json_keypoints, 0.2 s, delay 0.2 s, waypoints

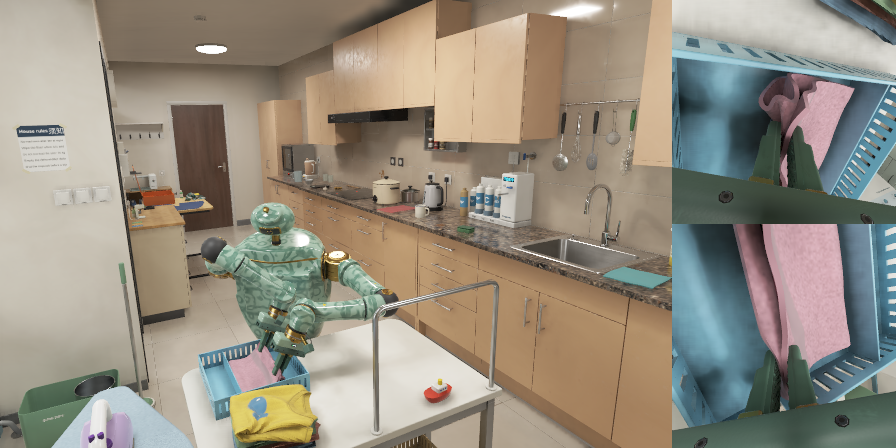R 395 3 60, 30 -36 -89, 47 -75 46, 9. L 535 92 62, 19 -42 -89, 49 -74 46, 8. Base. Camera 1735 454 824, -97 -13 -22, -12 99 -3
{"right": {"points": [359.5, 45.7, 165.9, 388.3, 13.3, 53.1, 401.7, -8.2, 66.3]}, "left": {"points": [511.5, 142.4, 168.4, 541.5, 81.2, 68.6, 527.7, 102.1, 55.6]}, "base": [0.0, 0.0, 0.000]}

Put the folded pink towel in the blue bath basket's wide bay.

{"right": {"points": [352.9, 55.9, 147.9, 384.5, 19.1, 37.4, 395.8, 1.0, 49.4]}, "left": {"points": [504.3, 155.8, 148.8, 536.7, 91.4, 52.1, 524.9, 109.2, 39.4]}, "base": [0.2, -0.1, -0.001]}
